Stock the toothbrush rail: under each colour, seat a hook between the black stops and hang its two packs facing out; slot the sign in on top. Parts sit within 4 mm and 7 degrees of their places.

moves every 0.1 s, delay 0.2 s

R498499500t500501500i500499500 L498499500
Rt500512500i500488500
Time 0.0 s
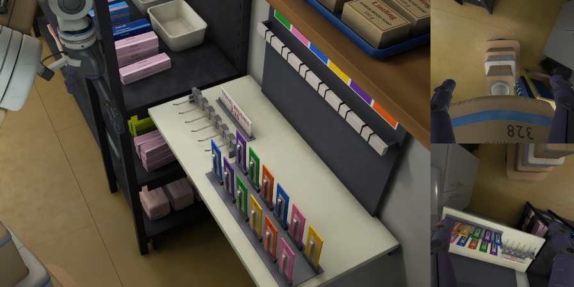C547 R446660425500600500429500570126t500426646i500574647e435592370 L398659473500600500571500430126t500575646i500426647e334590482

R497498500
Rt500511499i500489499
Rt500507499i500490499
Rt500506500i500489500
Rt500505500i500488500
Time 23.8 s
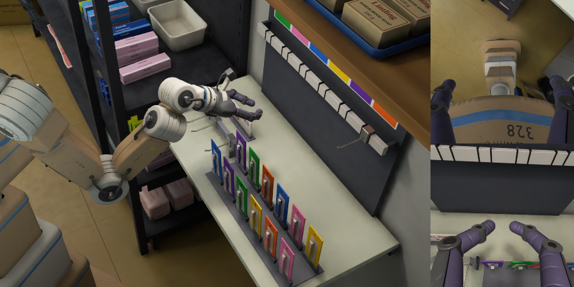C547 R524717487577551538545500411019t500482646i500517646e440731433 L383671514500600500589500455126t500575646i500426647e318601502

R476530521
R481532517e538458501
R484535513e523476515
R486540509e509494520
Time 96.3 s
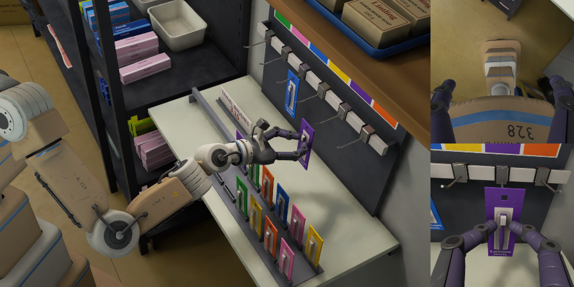C547 R553723463589520542543499410015t500485646i500516647e450716393 L383671514500600500589500455126t500575646i500426647e318601502

R506497504
R506498503
R506499503
R505501503
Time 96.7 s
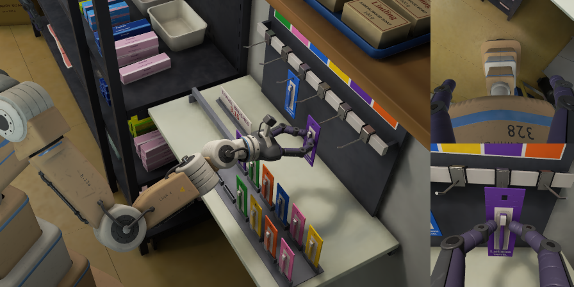C547 R557722465589520542543499410015t500485646i500516647e453715396 L383671514500600500589500455126t500575646i500426647e318601502

R505501504
R506501504
R509500505e510495508
R512498506
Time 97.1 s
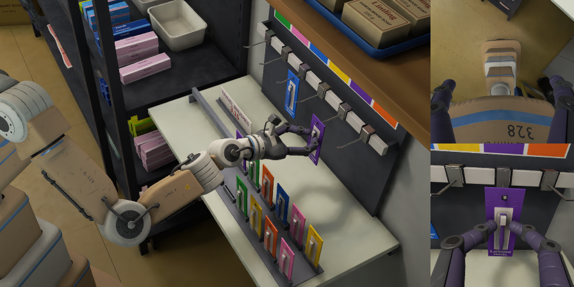C547 R560723467589520542543499410015t500485646i500516647e455715399 L383671514500600500589500455126t500575646i500426647e318601502

R514497508
R515497509
R512498507
R508499505
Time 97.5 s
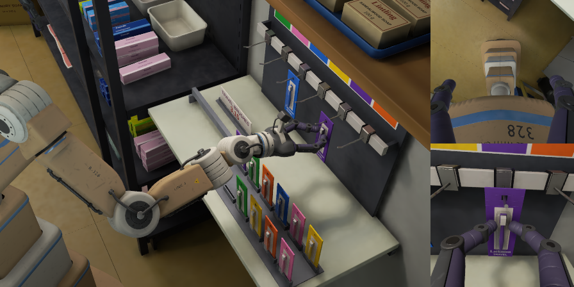C547 R566724470589520542543499410015t500485646i500516647e459713403 L383671514500600500589500455126t500575646i500426647e318601502

hold
R500498500
hold
hold
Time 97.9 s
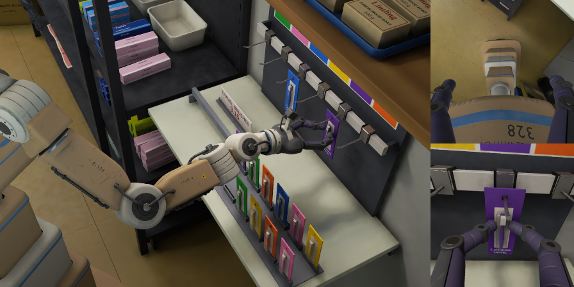C547 R570724472589520542543499410015t500485646i500516647e462712407 L383671514500600500589500455126t500575646i500426647e318601502

hold
R499499500t500504499i500494498
Rt500501500i500498500
Rt500499500i500501500
R498499499t500497500i500503500
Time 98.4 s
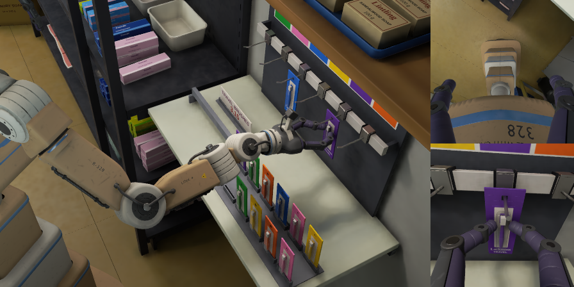C547 R570724472589520542543499410015t500485646i500516647e462712408 L383671514500600500589500455126t500575646i500426647e318601502

Rt500495500i500505500
Rt500493499i500506499
Rt500495499i500503499
hold
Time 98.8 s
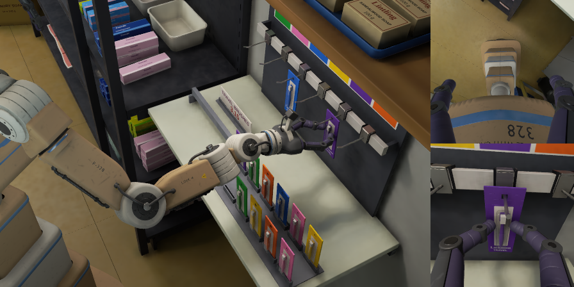C547 R570724472589520542543499410021t500482647i500519647e462712408 L383671514500600500589500455126t500575646i500426647e318601502

hold
hold
R493498496t500501500
R486498493
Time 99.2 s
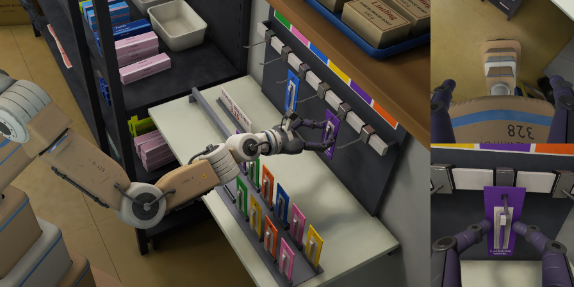C547 R570724472589520542543499410028t500477646i500522646e462712408 L383671514500600500589500455126t500575646i500426647e318601502

R474499487
R463502481
R455505477e469509466
R453508476501499499500e465508467
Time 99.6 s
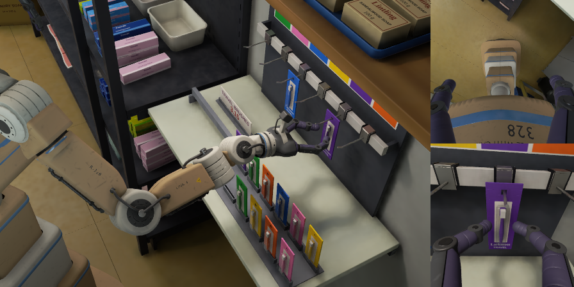C547 R565725469589520542543499410028t500478646i500522646e458714403 L383671514500600500589500455126t500575646i500426647e318601502

R452511477e462507470
R451513477
R451514476
R452514477501499499500
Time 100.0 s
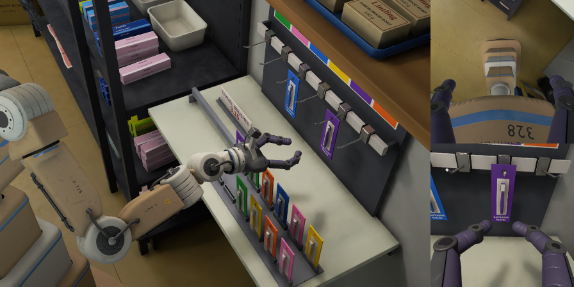C547 R546728460588520543544499410027t500478646i500522646e444718389 L383670514500600500589500455126t500575646i500426647e318601502

R451514477
R452514477501499499500e454496482
R452517477e453493484
R456521479501499499500e456493490
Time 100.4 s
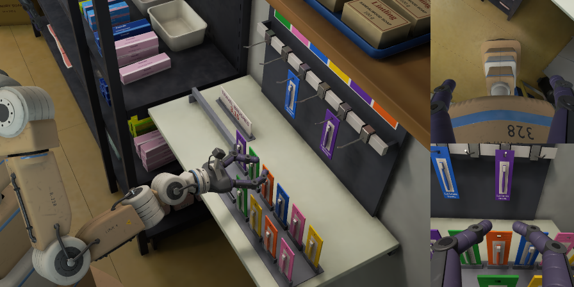C547 R526735451588519544545500411027t500478646i500522646e424719380 L383671514500600500589500455126t500575646i500426647e318601502

R470528486e470499500
R483534493e484506507
R495528499500500499500e496509509
R500518500
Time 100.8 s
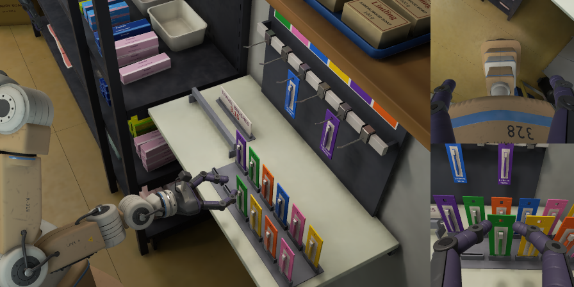C547 R509744442588518545545500411027t500478646i500522646e406717375 L382670514500600500589500455126t500575646i500426647e319601502

R500508501
hold
hold
R499498500
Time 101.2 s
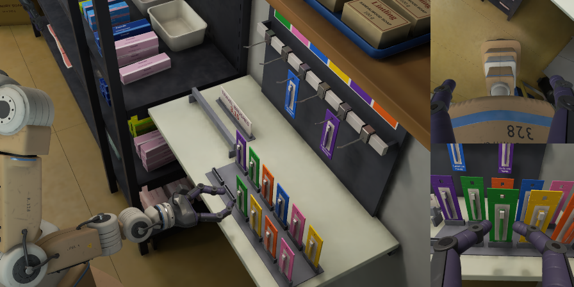C547 R508753442588517545545500411027t500478646i500522646e405720379 L383671514500600500589500455126t500575646i500426647e319601502

hold
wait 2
R500498500
hold
hold
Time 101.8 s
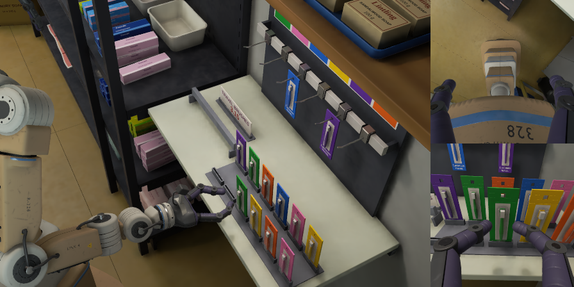C547 R508753442588517545545500411027t500478646i500522646e405720379 L383671514500600500589500455126t500575646i500426647e319601502

hold
R503501502
R507503504
R510503505
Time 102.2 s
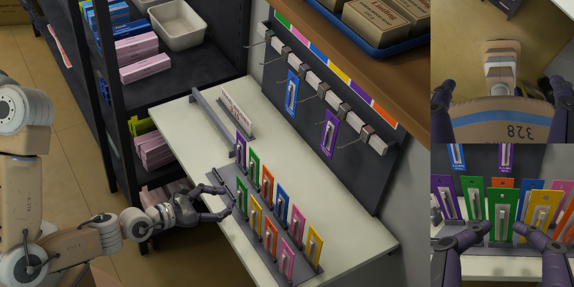C547 R509753442588517545545500411027t500478646i500522646e406720379 L383671514500600500589500455126t500575646i500426647e319601502

R511503506500499501500
R510501505
R508499504500500500500
hold
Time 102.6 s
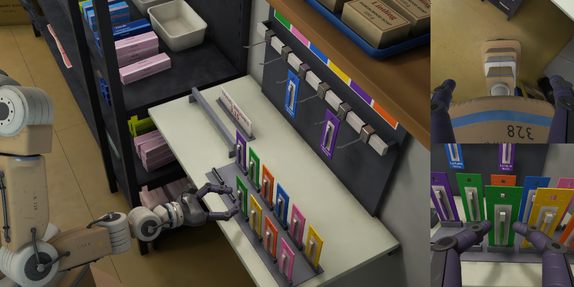C547 R513756445587518546546500411027t500478646i500522646e410722381 L383671514500600500589500455126t500575646i500426647e319601502

hold
hold
Rt500504500i500496500
hold
Rt500504500
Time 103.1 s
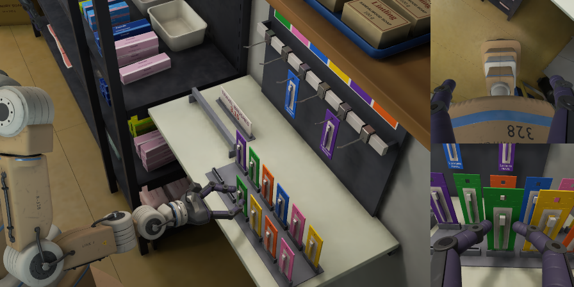C547 R515756446587518545546500411027t500478646i500522646e412723382 L383671514500600500589500455126t500575646i500426647e319601502

R499498500t500504500i500496500
Rt500504500i500496500
Rt500504500i500496500
Rt500501500i500498500
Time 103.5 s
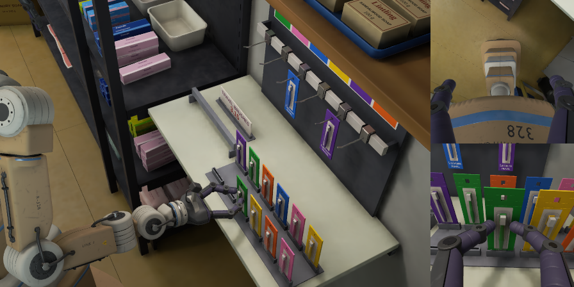C547 R515756446587518545546500411017t500484646i500517646e412723382 L383671514500600500589500455126t500575646i500426647e319601502

Rt500502499i500496498
hold
Rt500504498i500494498
Rt500504499i500495499
